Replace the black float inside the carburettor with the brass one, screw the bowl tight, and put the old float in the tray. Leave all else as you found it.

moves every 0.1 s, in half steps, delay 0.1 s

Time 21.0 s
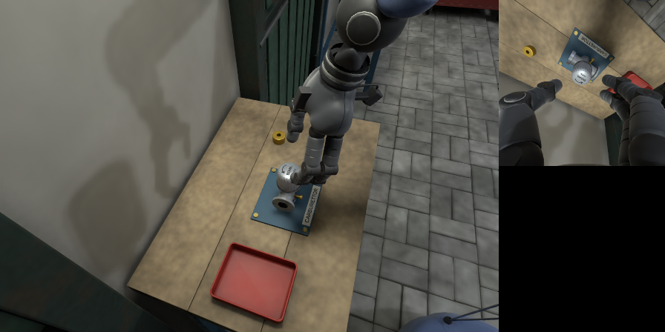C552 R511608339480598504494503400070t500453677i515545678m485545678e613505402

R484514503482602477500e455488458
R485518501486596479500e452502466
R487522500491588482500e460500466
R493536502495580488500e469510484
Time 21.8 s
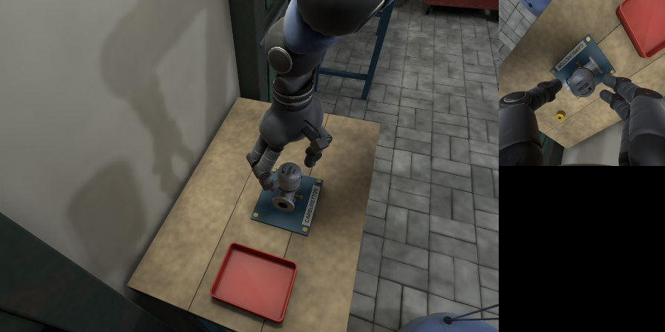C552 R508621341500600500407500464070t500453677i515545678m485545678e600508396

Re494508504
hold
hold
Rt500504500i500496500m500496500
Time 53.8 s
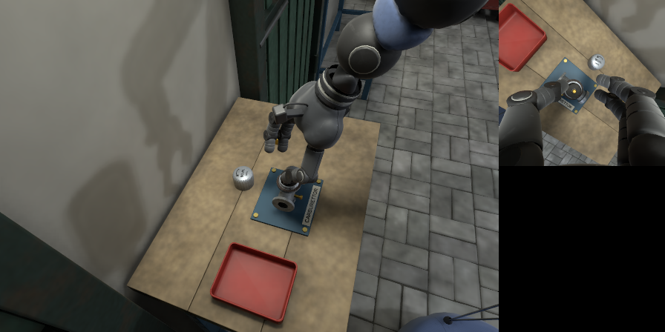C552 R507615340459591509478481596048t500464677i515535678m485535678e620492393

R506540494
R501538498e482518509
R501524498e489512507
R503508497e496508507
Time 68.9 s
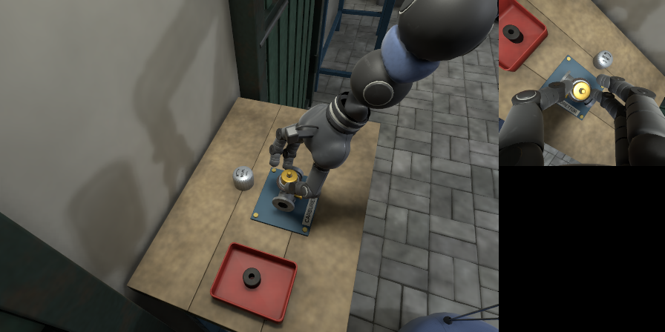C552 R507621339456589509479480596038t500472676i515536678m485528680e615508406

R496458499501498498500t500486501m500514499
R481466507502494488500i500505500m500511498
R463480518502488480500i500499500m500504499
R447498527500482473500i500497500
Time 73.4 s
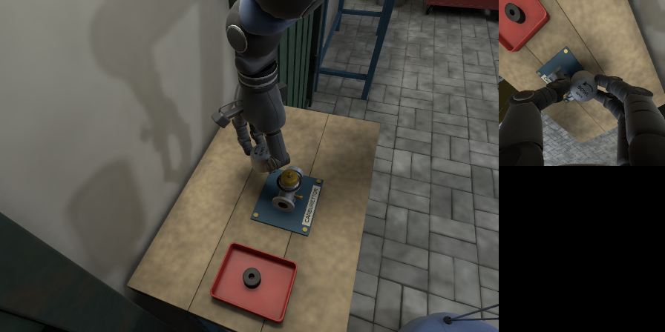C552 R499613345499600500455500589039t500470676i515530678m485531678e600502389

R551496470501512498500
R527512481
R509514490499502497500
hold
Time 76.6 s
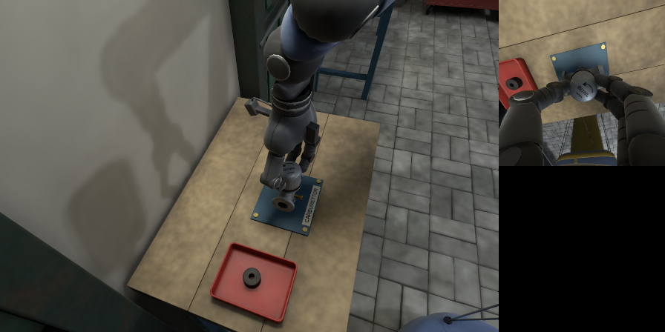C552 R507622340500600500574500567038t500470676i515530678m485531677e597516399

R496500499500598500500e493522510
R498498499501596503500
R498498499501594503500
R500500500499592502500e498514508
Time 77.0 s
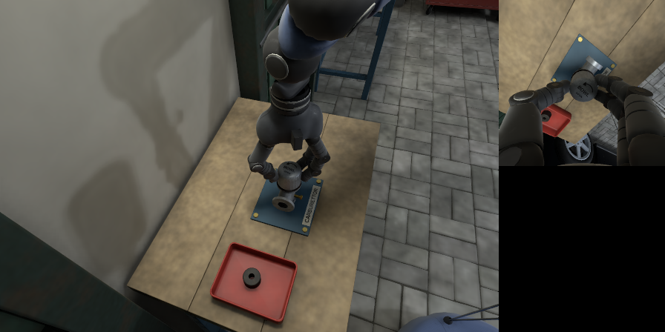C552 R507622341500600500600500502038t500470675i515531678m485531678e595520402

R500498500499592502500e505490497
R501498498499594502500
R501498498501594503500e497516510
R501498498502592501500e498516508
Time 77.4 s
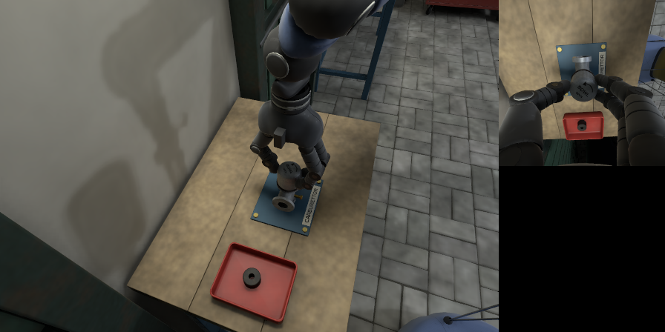C552 R507622341500600500579500438038t500470675i515531678m485531678e596520402

R501498498502592501500e503492497
R501498496501592503500e507488498
R503498497501594503500
R503498497499594502500e497518510
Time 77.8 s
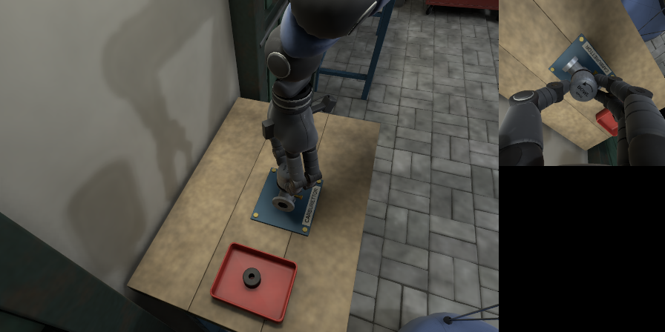C552 R508622341500600500521500402038t500470676i515530678m485531677e597520402

R501498496502592501500e500500500
R501498496502592501500e502486492
R502498494502594501500
R502498494502594501500e496514507
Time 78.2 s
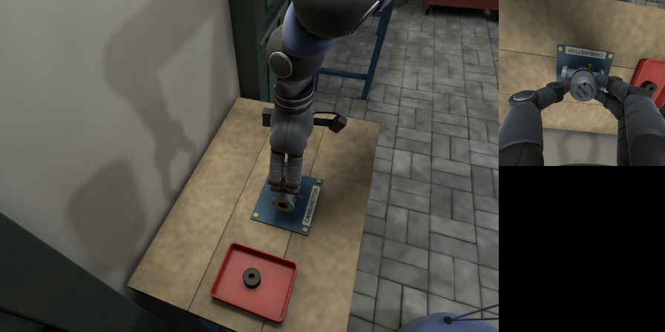C552 R508622341500600500455500411038t500469676i515530678m485531677e597519402

R502498494500592500500e496512505
R502498494502586501500e506478487
R502498494502574501500e514446469
R502498494502558501500e515442465
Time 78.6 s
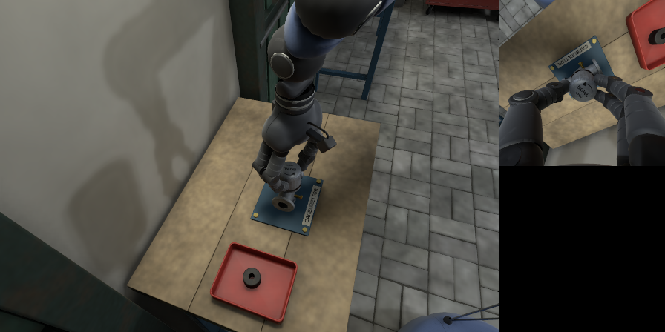C552 R508622340500600500411500455038t500469676i515530678m485531677e598514400

R501498496500530500500
hold
R501498498500500500500
hold
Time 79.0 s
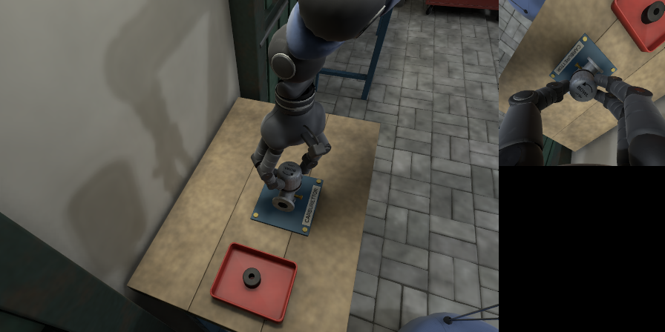C552 R508622340499600500405499467038t500469676i515530678m485531677e600510397

R501498496t500516496i500488497m500487497
Rt500504499i500497499m500497499
R501496496t500499500i500501500m500501500
Rt500498500i500502500m500502500
R501494496500492500500t500497500i500503500m500503500e500494494
R501494498500470500500t500497500i500504500m500504500
R499496497500446500500
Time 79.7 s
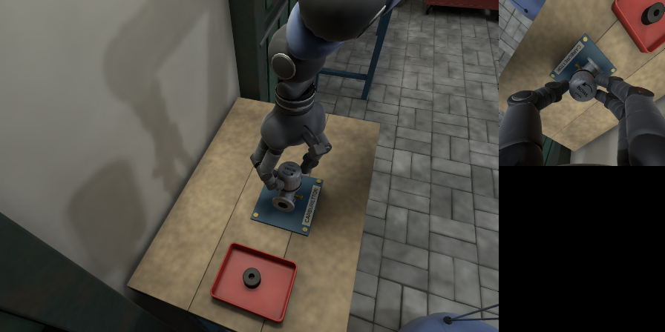C552 R508622340500600500407500462045t500466676i515533678m485534678e600509396

R499498496500424500500t500498500i500503500e500486485
R499498497501408498500t500498500
R499498496500400500500e502478480
R497498497500402500500t500498500i500501500
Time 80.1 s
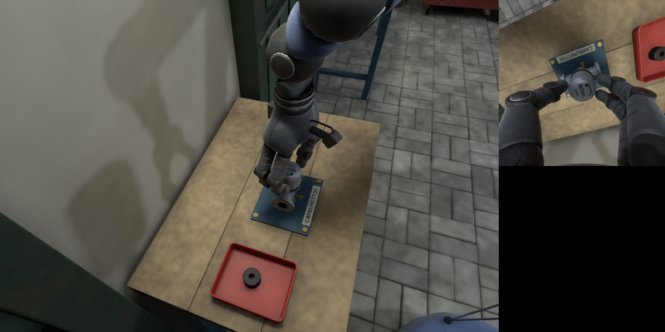C552 R508622340500600500445500416051t500463676i515536678m485536678e601504392

R499496497500402500500e504478480
R501496498500400500500
R501496496500400500500e505476478
R501498498500400500500
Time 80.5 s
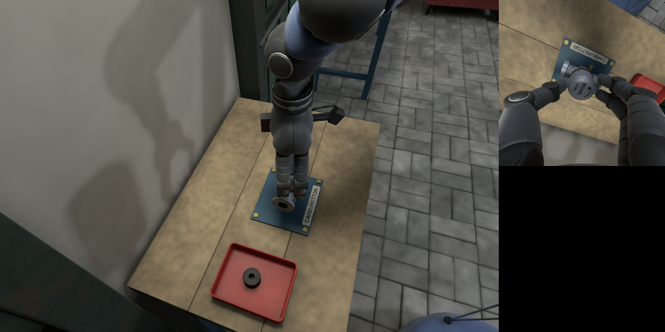C552 R508622340500600500516500401052t500462676i515537678m485537678e602499388

R501498498500400500500e505474477
R501498498500400500500
R501496496500402500500e505476472
R503498499500402500500
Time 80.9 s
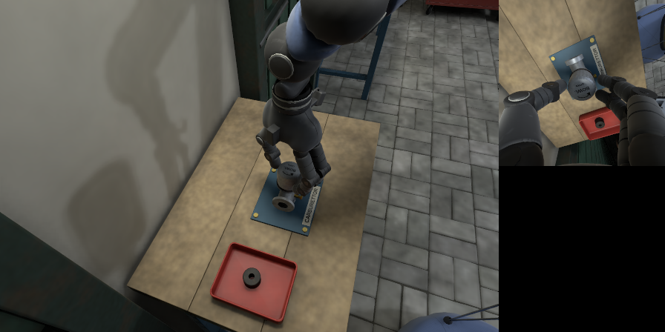C552 R508622340500600500579500439052t500462676i515537678m485537678e603493382

R501496498500400500500e505476470
R501496496500400500500
R501496496500400500500e502476467
R501498498500402500500
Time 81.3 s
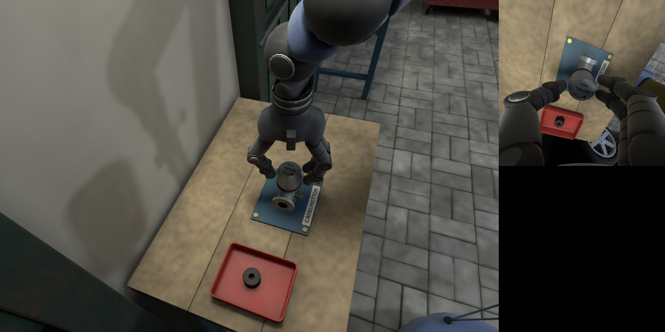C552 R508622340500600500599500510052t500462676i515537678m485537678e605487374

R501498498500402500500e502478467
R501498498500400500500
R501496496500400500500e501478463
R501496498500400500500
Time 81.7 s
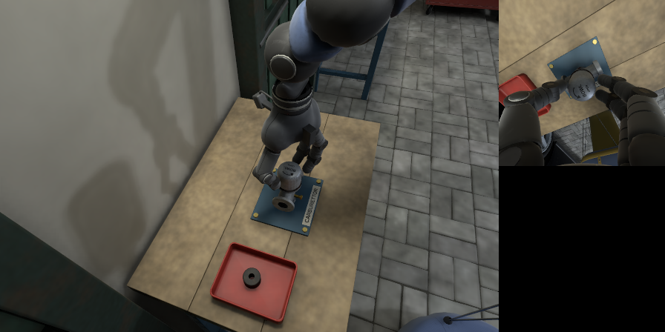C552 R507622340500600500566500575052t500462676i515537678m485537678e606481366

R501498498498398499500e501478458
R501498498498398499500
R503496497500404500500e500488475
R501496496500420500500e498508514
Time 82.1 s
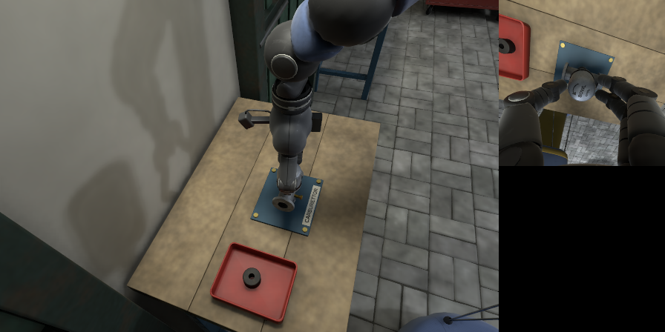C552 R508622340500600500496500600052t500462676i515537678m485537678e607477358

R501498498500444500500e494522540
R500500500500470500500
R501498498
hold
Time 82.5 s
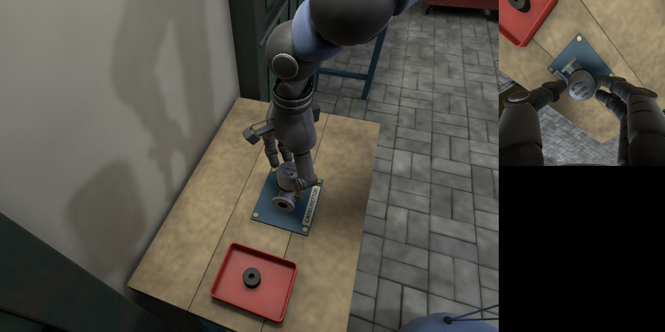C552 R507622340500600500462500592052t500462676i515537678m485537678e606479362

hold
hold
hold
hold
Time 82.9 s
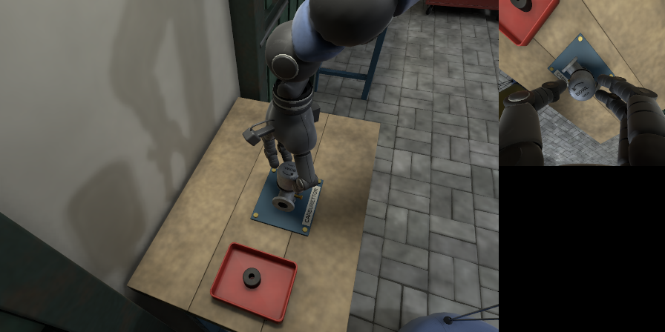C552 R508622340500600500462500592052t500462676i515537678m485537678e606479362

R503498499
hold
hold
Rt500501500i500499500m500499500e495512517
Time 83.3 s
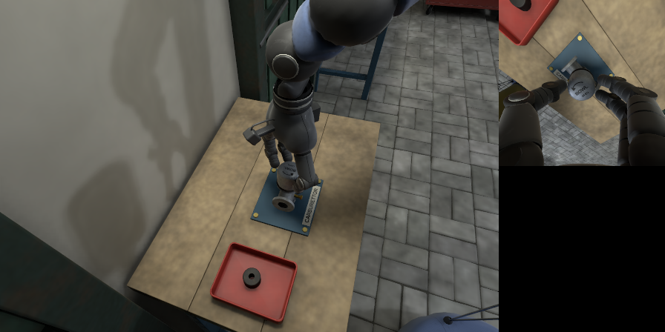C552 R508622340500600500462500592052t500462676i515537678m485537678e607479362

R499498496500502500500t500509500i500490500m500490500e494518525
Rt500502500i500498500m500498500e494518525
R501496498t500510498i500492499m500492499e493514521
Rt500518494i500488496m500488496e494510513
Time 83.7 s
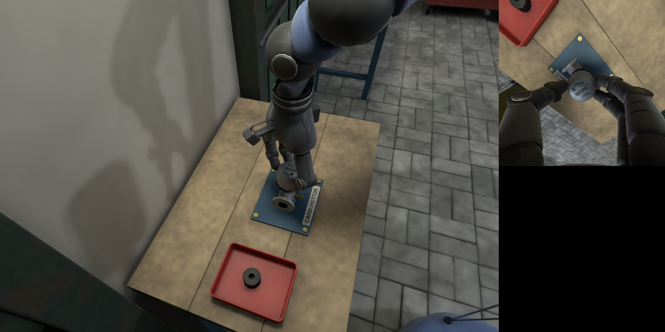C552 R508622340500600500463500593044t500465676i515532678m485532678e606482367

R501498498502504501500t500524492i500483495m500483495
R499498497500524500500t500523492e490532545
R501496498500548500500t500525492i500484496m500483496e486550569
R500498500500572500500i500483495m500482495
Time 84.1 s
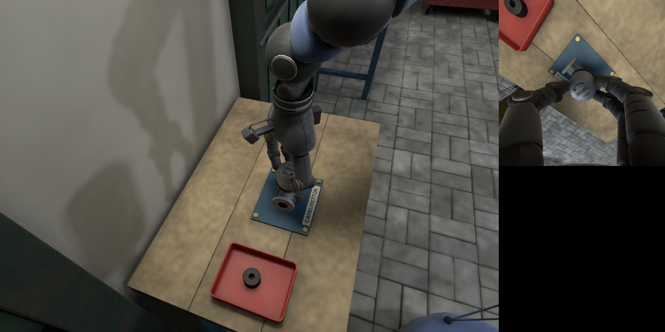C552 R508622340500600500480500598039t500468676i515529677m485529677e605487375

R501498498502590501500
R501498498502600501500
R501498498500600500500
R501498498500600500500e491530529
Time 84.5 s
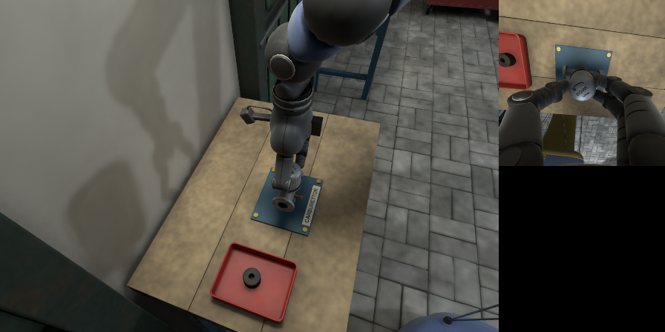C552 R508622340500600500548500588039t500468676i515529677m485529677e603494383

R501498498502600501500
R501498496502600501500
R501498496500600500500e489530528
R501498496500598500500
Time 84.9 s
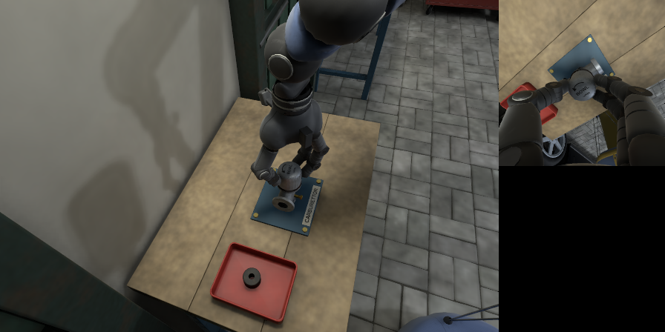C552 R508622340500600500595500530039t500468676i515529677m485529677e602500388

R501498496502598501500
R501498496502600501500e491530522
R501498496500600500500
R501498496500598500500e491528520
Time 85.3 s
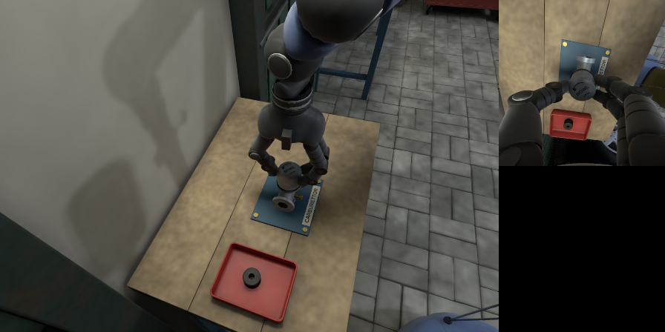C552 R508622340500600500591499458039t500468676i515529677m485529677e600506393

R501498496502600501500
R500498494502600501500
R500498494499600502500e492528518
R499498496499600502500
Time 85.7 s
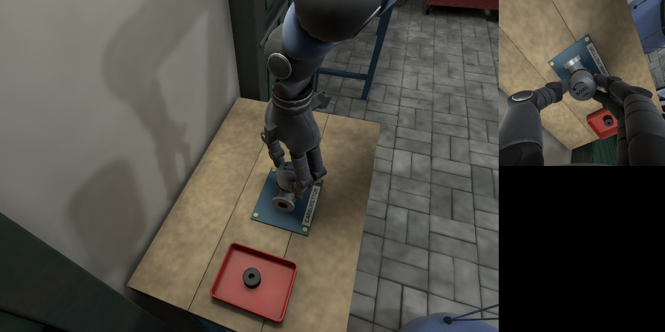C552 R508622340500600499537499407039t500468676i515529677m485529677e599511397

R499498496502596501500
R500498494500594500500e488524511
R498498493500594500500
R499498496500594500500
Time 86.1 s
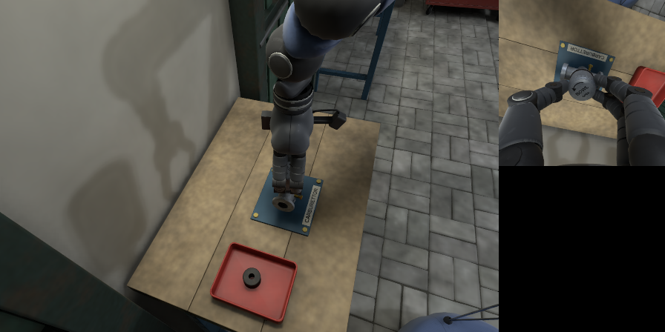C552 R508622340500600499467500406039t500467676i515528677m485529677e597516400

R499498496502596501500e491522510
R497498495502596501500
R497498495500586500500e499498496
R497498495500570500500e511462478
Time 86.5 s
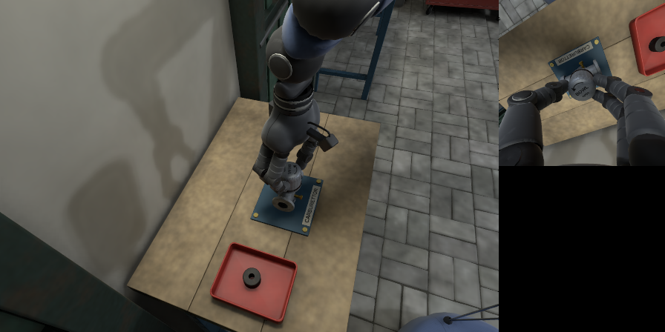C552 R508622340500600500414500449039t500467676i515528677m485528677e597518401

R499498496502546501500e512458476
hold
R499498497499504502500
hold
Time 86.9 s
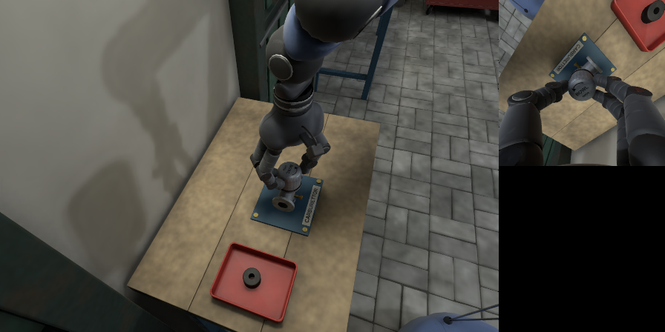C552 R508622340500600500405500468039t500467676i515528677m485528677e598513398

Rt500524492i500485496m500485496
Rt500512497i500493498m500493498e500494494
R499498496500498500500t500499500i500500501m500500501e502486488
Rt500498500i500501500m500501500e501488490
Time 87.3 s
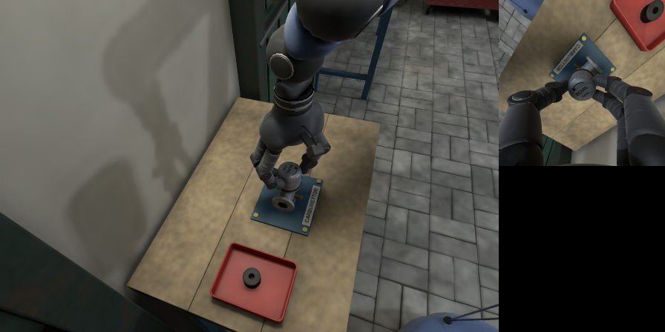C552 R508622340500600500405500468040t500466676i515529677m485529677e599511397

R499498497t500498500i500503500m500503500
R501498498500484500500t500497500i500504500m500504500
R501498498500460500500
R501496496500436500500i500502500m500502500e503486490
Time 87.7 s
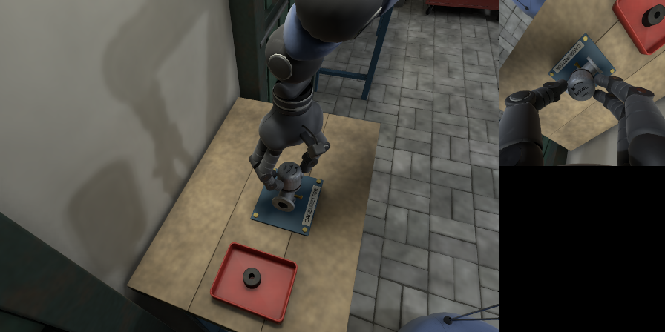C552 R508622340500600500411500455048t500462676i515532677m485533678e599509396

R501496496500416500500t500499500i500503500m500503500
R501496496500404500500i500504500m500503500e504478482
R501498498500400500500
R501498498500400500500m500502500e504478480
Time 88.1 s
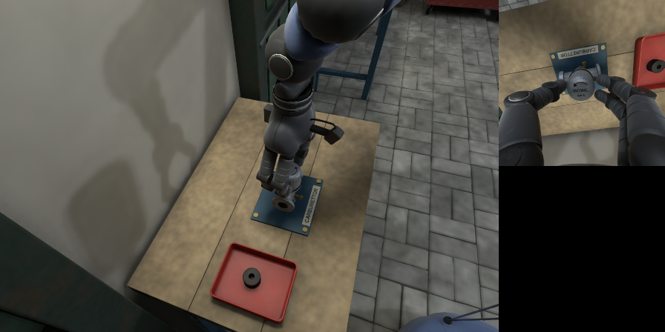C552 R507622340500600500459500409052t500462676i515536677m485536678e601504392

R501498498500400500500
R501496498500402500500e505476478
R503498499500402500500
R501498496500400500500e504476474
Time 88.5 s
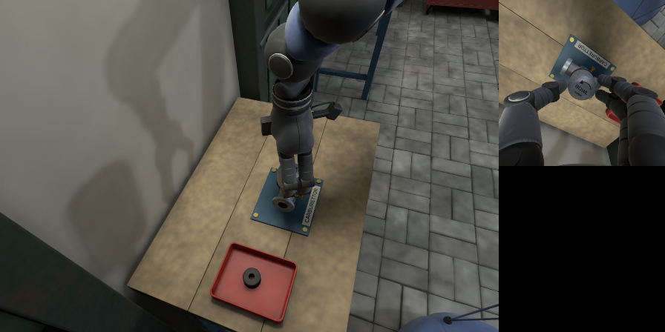C552 R508622340500600499532499405052t500462676i515536677m485537678e602498388

R501498498500400500500
R501496498500400500500
R501496496500400500500e503474472
R501498498500400500500
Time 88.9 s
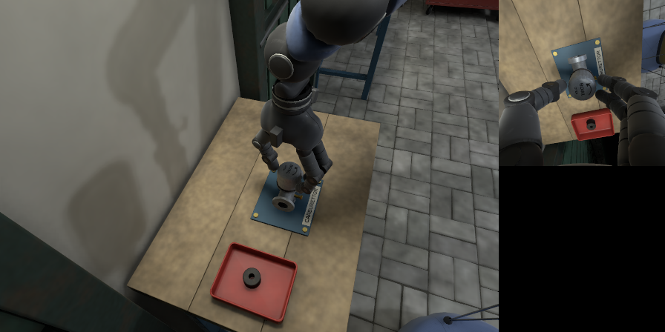C552 R508622340500600499589499454052t500462676i515536677m485537678e603493381

R501496498500402500500
R503498499500402500500e504476468
R501496498500402500500
R501496496500400500500
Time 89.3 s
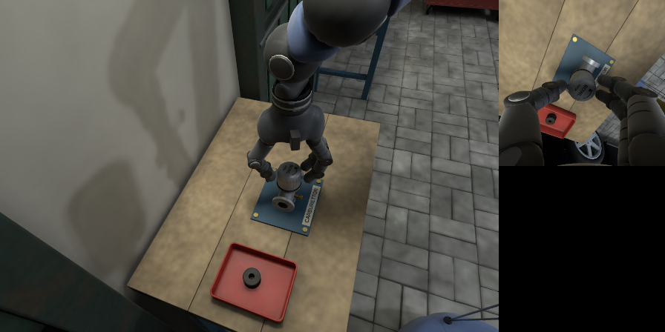C552 R507622340501600500597499526052t500462676i515536677m485537678e605487374

R501496496500400500500e503478465
R503496499500400500500
R503498499500400500500e501478463
R501498498500398500500
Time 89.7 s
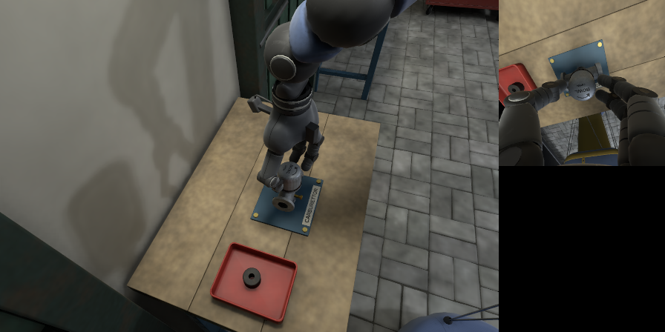C552 R508622340500600500553500585053t500461676i515536677m485537678e606481365

R501498498500396500500e501478458
R501496498500398500500
R501496496500410500500e499496489
R501496496498428499500e496518532
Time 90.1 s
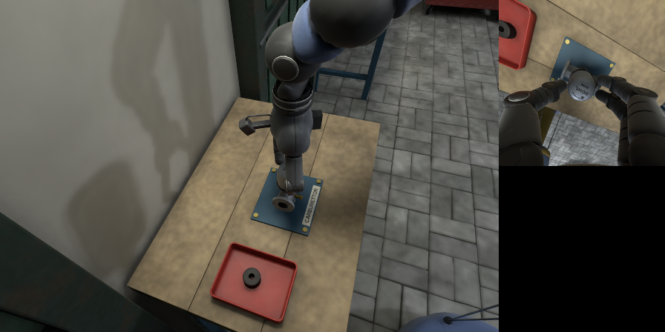C552 R507622340500600501481499598053t500461676i515536677m485537678e606477358

R502500501498456499500e494522540
R500500500500484500500
hold
hold
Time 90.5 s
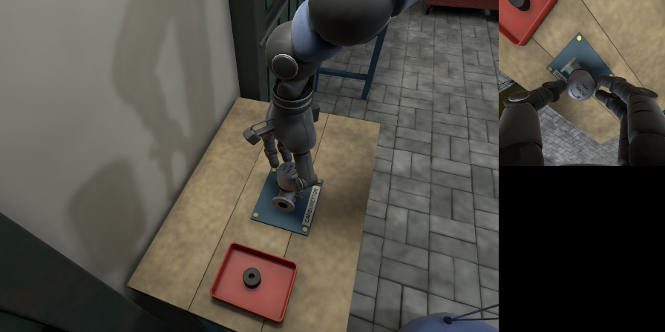C552 R507622340500600500462500593053t500461676i515536677m485537678e606479362

R501496496
hold
Rt500505500i500495500m500495500e496508511
Rt500501500i500500501m500500501e496514520
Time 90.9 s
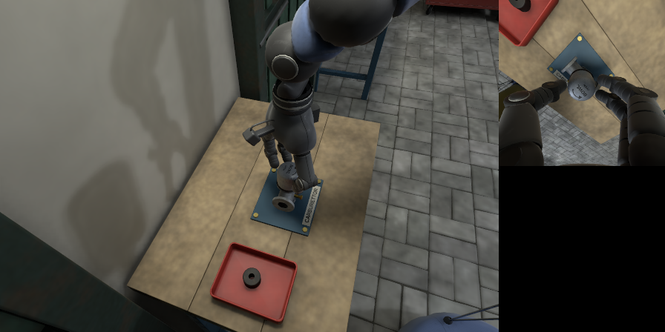C552 R508622340500600500462500593051t500462676i515536677m485536678e606479363

Rt500508499i500495500m500495500e495516522
Rt500516496i500488498m500488498e495514522
Rt500525492i500481495m500481495e496512520
Rm500484495
